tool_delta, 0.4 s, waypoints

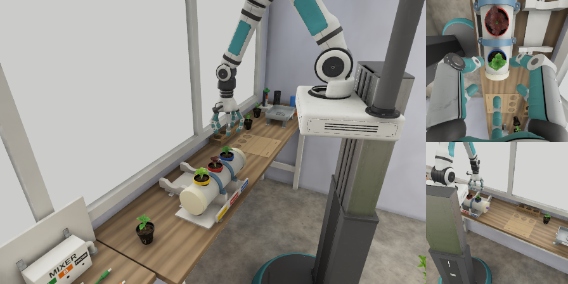R 48 484 1114, 0 100 0, -9 0 100, 85, tips 0 -50 146, 48 -16 146, 30 41 146, -30 41 147, -47 -15 146. Base. Camera 785, -1 44 90, 100 3 0

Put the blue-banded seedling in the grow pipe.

R501500490500500500501t500500500i500501500m500500500r500500500l500500500 B500500500
